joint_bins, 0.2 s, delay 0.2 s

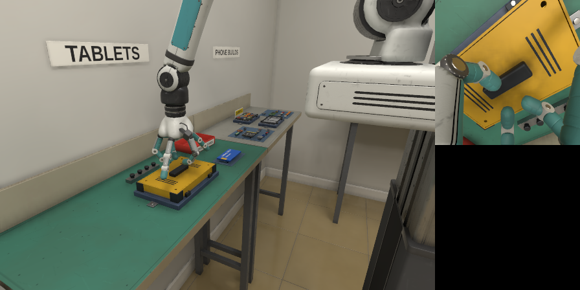R joints -7 48 109 0 22 8, 539 57 77, 0 0 -100, 100 -1 0, 36, tips 0 -26 132, 113 -37 129, 15 21 133, -15 21 133, -113 -36 129. Torso joints 866. Base. Camera 105 640 401, 43 -83 -35, -89 -46 1

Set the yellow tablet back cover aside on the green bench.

128 132 126 128 126 128 58 128 128 128 128 128 128 128 128 128 128 128 128 128 128 128 128 128 128 128
